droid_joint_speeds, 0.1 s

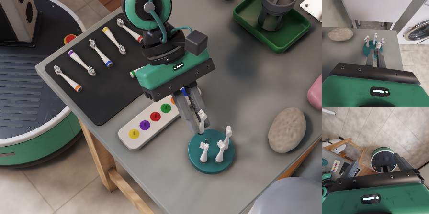R joints 102 4 -77 77 -81 106 -105, 572 85 313, 0 0 -100, 0 -100 0, 110. L joints 23 106 -57 129 20 -52 105, 440 589 67, 60 43 -67, 58 -82 0, 10. Torso joints 529. Camera 756 546 757, -44 -2 -90, -5 100 0

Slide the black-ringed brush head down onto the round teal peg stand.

[0.00, 0.00, 0.00, 0.00, 0.00, 0.00, 0.00, 0.00, 0.00, -0.10, -0.11, -0.08, -0.26, -0.03, 0.17, 1.00, 0.000]
